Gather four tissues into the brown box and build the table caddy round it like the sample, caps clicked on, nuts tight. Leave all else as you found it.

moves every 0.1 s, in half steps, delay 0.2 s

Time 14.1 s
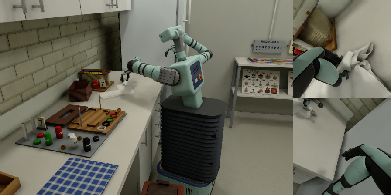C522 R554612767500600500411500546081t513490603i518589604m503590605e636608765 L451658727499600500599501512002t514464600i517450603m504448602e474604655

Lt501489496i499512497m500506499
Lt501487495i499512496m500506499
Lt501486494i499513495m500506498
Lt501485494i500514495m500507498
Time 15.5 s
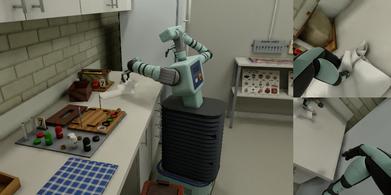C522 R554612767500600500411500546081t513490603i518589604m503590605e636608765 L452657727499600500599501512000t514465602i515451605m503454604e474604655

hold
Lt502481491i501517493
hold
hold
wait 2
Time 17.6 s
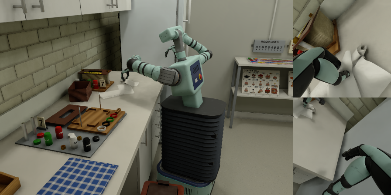C522 R553612767500600500411500546081t513490603i518589604m503590605e636608765 L451650726500600500599500512000t514465602i514451605m503455604e474599653

L499410490
L499412490
L499416490m500507497
L501422491
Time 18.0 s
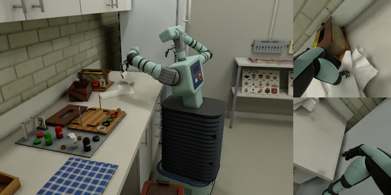C522 R554612767500600500411500546081t513490603i518589604m503590605e636608765 L451630725500600500599500512000t514465602i514451605m503455604e475589652

L500430493i503518493
L501458494t502480491
L500486496t502480490i503518492
Lt502479490i502518492m501507497
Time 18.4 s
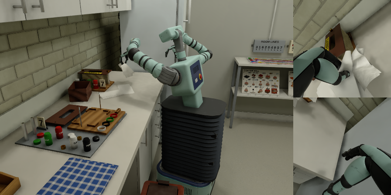C522 R554612767500600500411500546081t513490603i518589604m503590605e636608765 L451617724500600500599500512000t514465603i515452605m503455604e477582651

Li502519492
hold
Lm501508496
Lt500478489
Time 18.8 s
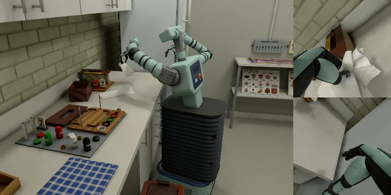C522 R554612767500600500411500546081t513490603i518589604m503590605e636608765 L451617724500600500599500512000t516465603i518452606m503455605e477582651

hold
hold
hold
hold
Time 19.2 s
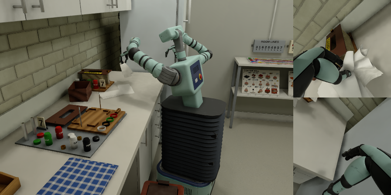C522 R554612767500600500411500546081t513490603i518589604m503590605e636608765 L451617724500600500599500512000t517466603i519452606m502456604e477582651

hold
hold
hold
hold
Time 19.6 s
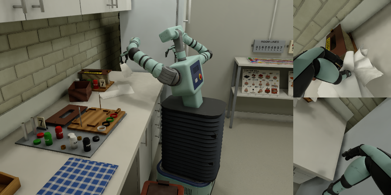C522 R554612767500600500411500546081t513490603i518589604m503590605e636608765 L451617724500600500599500512000t517466603i519452606m502456604e477582651

hold
hold
L501494491
L490486466
L477478440501502503500
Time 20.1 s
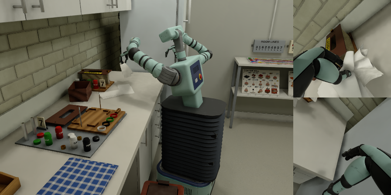C522 R554612767500600500411500546081t513490603i518589604m503590605e636608765 L451617724500600500599500512000t517466603i519452606m502456604e477582651

L469472422500502504500
L465470413
L464468410498500503500
L463468412498502503500
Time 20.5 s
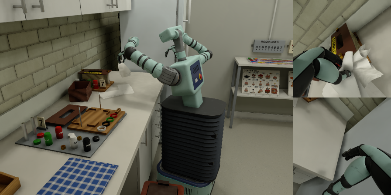C522 R554612767500600500411500546081t513490603i518589604m503590605e636608765 L445612711498600501599502511000t517466603i519452606m502456604e469577635

L461468412498502503500
L455470414500500504500e477504424
L449472417500500504500e480510431
L442474420498502503500e484514435
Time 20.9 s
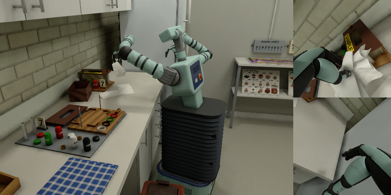C522 R554612767500600500411500546081t513490603i518589604m503590605e636608765 L437606691494600500599506510000t517466603i519452606m502456604e463575616

L438478424498502503500e486520441
L433482429500500504500
L427484434500500504500
L423490441500502504500
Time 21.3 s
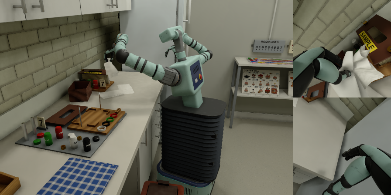C522 R554612767500600500411500546081t513490603i518589604m503590605e636608765 L423601674492600500599508508000t517466603i519452606m502456604e460578602

L419490448500502504500
L414494452500500504500
L412498460499500506500
L410500464499502506500
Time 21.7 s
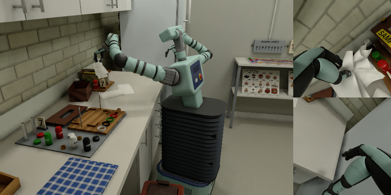C522 R554612767500600500411500546081t513490603i518589604m503590605e636608765 L405599662489599500599511508000t517466603i519452606m502456604e458583597

L410500468500502507500
L411500469
L426502476500502507500
L446500482
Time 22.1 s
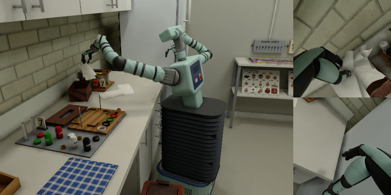C522 R554612767500600500411500546081t513490603i518589604m503590605e636608765 L385599654486599499599514507000t517466603i519452606m502456604e457587602

L471498490500500504500
hold
hold
hold
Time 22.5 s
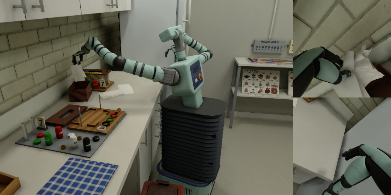C522 R554612767500600500411500546081t513490603i518589604m503590605e636608765 L374600651484599499598516506000t517466603i519452606m502456604e457587606

hold
hold
hold
L503498499
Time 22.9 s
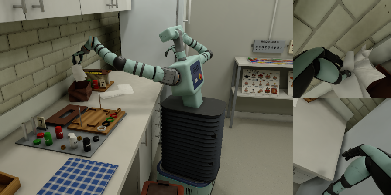C522 R554612767500600500411500546081t513490603i518589604m503590605e636608765 L374600651483599499598517506000t517466603i519452606m502456604e457587606

hold
hold
L502522497
L503550495
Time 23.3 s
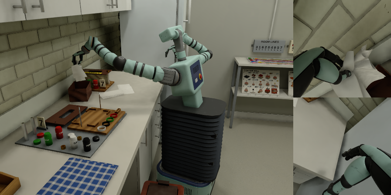C522 R554612767500600500411500546081t513490603i518589604m503590605e636608765 L374600651483599499598517506000t517466603i519452606m502456604e457588606

L503568490
L502576485
L502578480
L504578477502500497500
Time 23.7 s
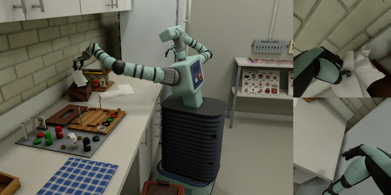C522 R554612767500600500411500546081t513490603i518589604m503590605e636608765 L374615650483599499598517506000t517466603i519452606m502456604e455595599

L504578477e499530469
L502580480500500496500
L503580488500500493500
L502578492501500494500
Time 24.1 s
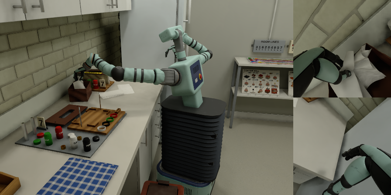C522 R554612767500600500411500546081t513490603i518589604m503590605e636608765 L375633645485599499599515506000t517466603i519452606m502456604e455602592

L503568495500500496500
L502552497500500496500
L501528498
hold
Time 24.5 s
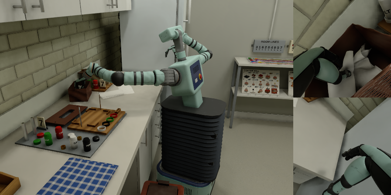C522 R554612767500600500411500546081t513490603i518589604m503590605e636608765 L375649644489599499599511506000t517466603i519452606m502456604e455609591

hold
hold
hold
hold
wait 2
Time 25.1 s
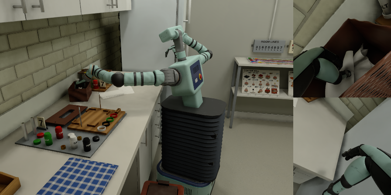C522 R554612767500600500411500546081t513490603i518589604m503590605e636608765 L375650645490599500599510506000t517466603i519452606m502456604e455610591

Lt499480491i498516493m501506497
L502496497t497494497i498505497m501497499
Lt496510501i498492500m501487501
L501496498t496516501i497487500m501485500
Lt497518502i498486500m501487501
Lt499510501i499492500m500494500
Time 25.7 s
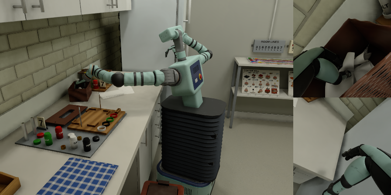C522 R554612767500600500411500546081t513490603i518589604m503590605e636608765 L375650644490599500599510506008t514469603i519449605m503448605e455610591

Li499497500
hold
Li500501500
Lt500499500
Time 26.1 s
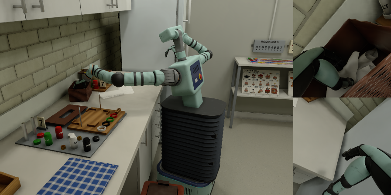C522 R554612767500600500411500546081t513490603i518589604m503590605e636608765 L375650644490599500599510506031t513483605i517439605m503439605e455610591

L503480499t500502500i500498500m500497500
L503452499i500497500
L502428497
L502416497
L503412499
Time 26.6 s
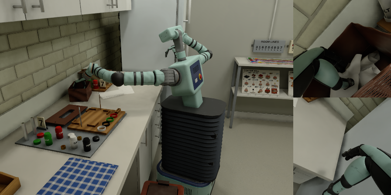C522 R554612767500600500411500546081t513490603i518589604m503590605e636608765 L375643644490599500599510506035t513484605i517437605m503437605e455606592

L503414499
L501436498
L501470498
hold
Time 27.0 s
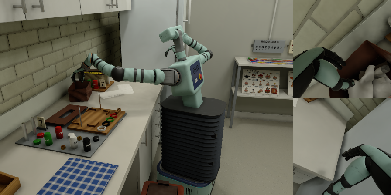C522 R554612767500600500411500546081t513490603i518589604m503590605e636608765 L375625644490599500599510506036t513484605i517436605m503436605e455599594

hold
hold
hold
L528484504501498498500t500496500i500505500m500505500e501488494
L556472512500496496500e505478484
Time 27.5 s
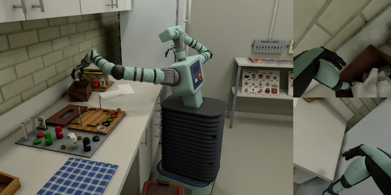C522 R554612767500600500411500546081t513490603i518589604m503590605e636608765 L375623644490599500599510506036t513484605i517436605m503436605e455599595

L576474516500494496500t500496500i500502500m500501500
L587482521500494496500t501487497i500507498m500503499
L594492522500494496500t500499500i500501500m500501500
L594498522500492496500
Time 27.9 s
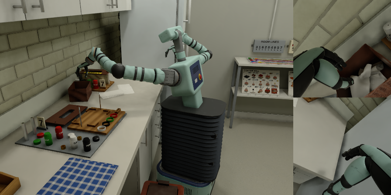C522 R554612767500600500411500546081t513490603i518589604m503590605e636609765 L387619648492600500599508509028t513480605i517441605m503440605e457594589

L592508521501492494500
L590518520501494494500
L586532520500494493500
L578546517500494493500
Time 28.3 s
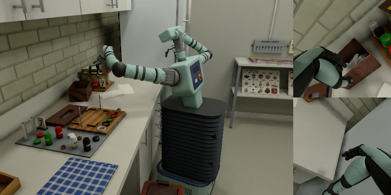C522 R554612767500600500411500546081t513490603i518589604m503590605e636609765 L407620653494600500599506515025t513479605i517442605m503441605e458591586

L567560516500494496500
L557568513500494496500
L543560509501494494500
L531546506501494494500
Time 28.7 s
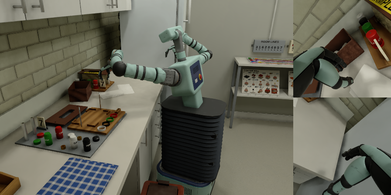C522 R554612767500600500411500546081t513490603i518589604m503590605e636609765 L423632658497600500598503519026t513480605i517442605m503441605e457592587

L518526501
hold
hold
hold
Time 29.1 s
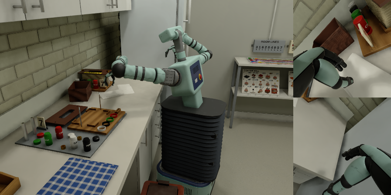C522 R554612767500600500411500546081t513490603i518589604m503590605e636609765 L429641659500600500597500522026t513480605i517442605m503441605e457594589

L501516498
L502536501500498500500
L502546501
L501548498
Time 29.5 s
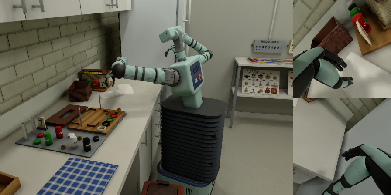C522 R554612767500600500411500546081t513490603i518589604m503590605e636609765 L429645659500600500597500523026t513480605i517442605m503441605e456596589

L501542498
L503534499
L502518497
hold
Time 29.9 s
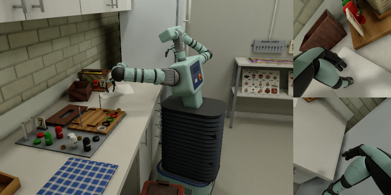C522 R554612767500600500411500546081t513490603i518589604m503590605e636609765 L429655660500600500597500523026t513480605i517442605m503441605e455601590

L501498498
Lt500497500i500503500m500503500
Lt500495500i500505500m500505500
Lt500495500i500505500
Lt500495500i500506500m500505500
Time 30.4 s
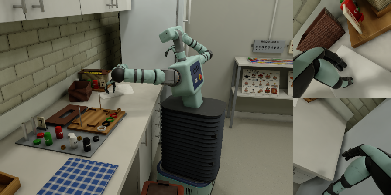C522 R554612767500600500411500546081t513490603i518589604m503590605e636609765 L429656660500600500597500523023t513479605i517443605m503443605e455602590

Lt500494500i500506500m500505500
Lt500494500i500506500m500505500
Lt500494500i500506500m500505500
Lt500494500i500506500m500505500
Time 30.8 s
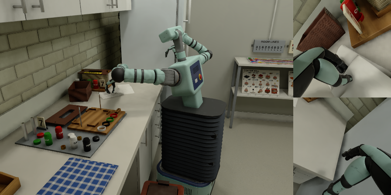C522 R554612767500600500411500546081t513490603i518589604m503590605e636609765 L429656660500600500597500523011t513473605i517450606m503449605e455602590

Lt500494499i500507499m500505500
Lt500493500i500507499m500505500
Lt500493499i500507498m500505500
Lt500492499m500506500
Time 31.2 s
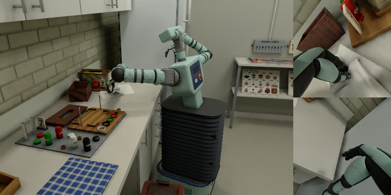C522 R554612767500600500411500546081t513490603i518589604m503590605e636609765 L429656660500600500597500523000t513467605i518456606m503454605e455602590

Lt500495499i500503499m500506500
Lt501485495i499511496m501505498
Lt503473489i497517492m501507495
Lt504465484i496521489m501510494
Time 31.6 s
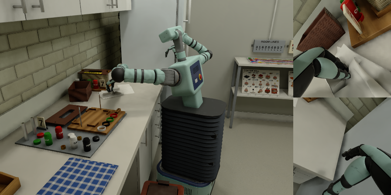C522 R554612767500600500411500546081t513490603i518589604m503590605e636609765 L429656660500600500597500523000t512467606i518457606m503460606e455602590

hold
hold
hold
hold
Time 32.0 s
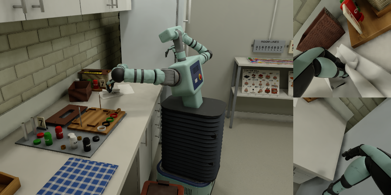C522 R554612767500600500411500546081t513490603i518589604m503590605e636609765 L429656660500600500597500523000t511461605i519459605m504461605e455602590

hold
hold
L501480498
L501460498
L501446498
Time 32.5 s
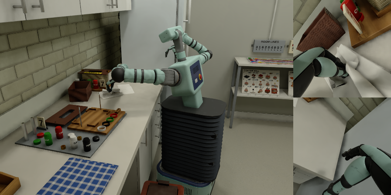C522 R554612767500600500411500546081t513490603i518589604m503590605e636609765 L429654660500600500597500523000t511461605i519459605m504461606e455601590

L502440497
L501440498
L501446498
L501466498
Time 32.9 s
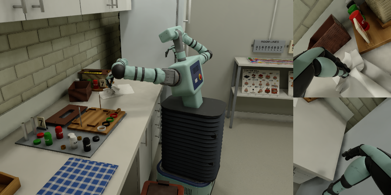C522 R554612767500600500411500546081t513490603i518589604m503590605e636609765 L429643660500600500597500523000t511461605i519459605m504461606e456594590

hold
hold
hold
hold
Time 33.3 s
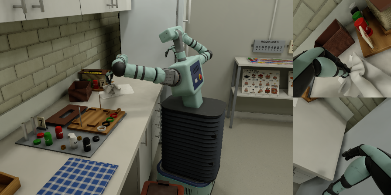C522 R554612767500600500411500546081t513490603i518589604m503590605e636609765 L429639660500600500597500523000t511461605i519459605m504461606e457592590

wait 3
L486470492500498500500
L471440490500494500500
L463422488500492500500
L455416486500494500500
L447418483500494500500
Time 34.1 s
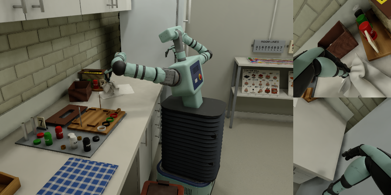C522 R554612767500600500411500546081t513490603i518589604m503590605e636609765 L425630658500600500597500526000t511461605i519459605m504461606e458588590

L439424481501494503500
L429438479501494503500
L419454476499494502500
L411470474499492502500
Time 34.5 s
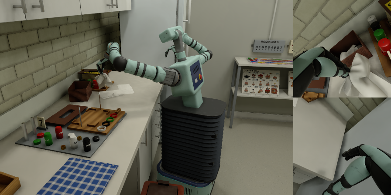C522 R554612767500600500411500546081t513490603i518589604m503590605e636609765 L412613655501600500595499530000t511461605i519459605m504461606e459584593

L407484473501492503500
L405494472501494503500
L407500473501494503500
L421500477500494504500
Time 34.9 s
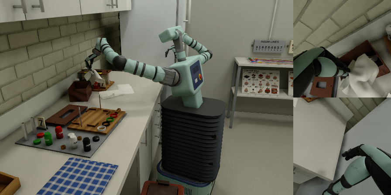C522 R554612767500600500411500546081t513490603i518589604m503590605e636609765 L392608650501600500594499535000t511461605i519459605m504462605e457586602

L441498482498494503500
L469500489
L493500496
hold
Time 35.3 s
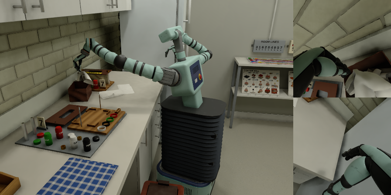C522 R554612767500600500411500546081t513490603i518589604m503590605e636609765 L376608645502600500592498539000t512458604i518462604m504460606e459586617

hold
Lt501505500i500497501m500498499
hold
Lt501505501m500499500
